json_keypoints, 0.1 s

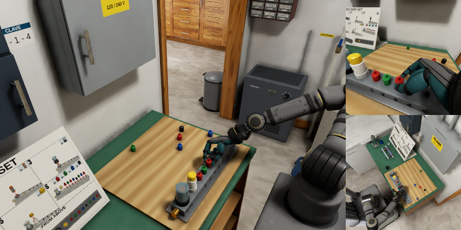R 401 -6 897, 1 66 -75, 100 -6 -3, 8, tips 13 25 104, 13 53 106, 5 38 53. Base. Camera 113 639 1579, 47 -68 -57, -83 -55 -2
{"arm": {"points": [399.5, -85.5, 987.1, 387.0, -5.6, 897.4, 415.0, -7.2, 896.5], "thumb": [12.9, 24.5, 104.3], "index": [13.4, 52.6, 105.6], "middle": [5.1, 37.8, 52.9]}, "base": [0.0, 0.0, 0.000]}

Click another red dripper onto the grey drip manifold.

{"arm": {"points": [399.5, -85.6, 985.4, 390.9, -6.0, 895.5, 410.9, -7.1, 894.8], "thumb": [14.9, 41.0, 99.2], "index": [15.7, 36.7, 99.7], "middle": [5.1, 37.9, 52.8]}, "base": [0.1, -0.1, 0.000]}
